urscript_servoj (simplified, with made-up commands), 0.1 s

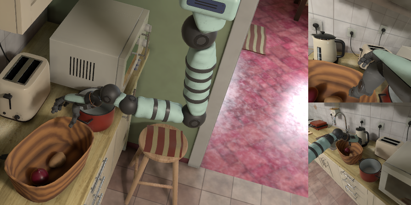R joints -16 -15 119 22 -52 23, 425 69 207, 31 29 -90, 89 -41 17, 75, tips 15 2 125, 25 92 126, 5 92 125, -15 92 122, -38 92 108. Torso joints 533. Camera -22 1228 1460, 7 -74 -67, -96 -23 15
servoj([-0.2772, -0.2623, 2.0846, 0.3805, -0.9028, 0.3982])
rq_move(56)
set_thumb([0.015, 0.002, 0.125])
set_index([0.025, 0.092, 0.126])
set_middle([0.005, 0.092, 0.125])
set_ring([-0.015, 0.092, 0.122])
set_little([-0.038, 0.092, 0.108])
set_torso([0.533])

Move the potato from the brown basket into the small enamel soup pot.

servoj([-0.4988, -0.2202, 1.9438, 0.6728, -0.8112, 0.2943])
rq_move(55)
set_middle([0.005, 0.093, 0.125])
set_ring([-0.015, 0.093, 0.122])
set_little([-0.038, 0.093, 0.108])
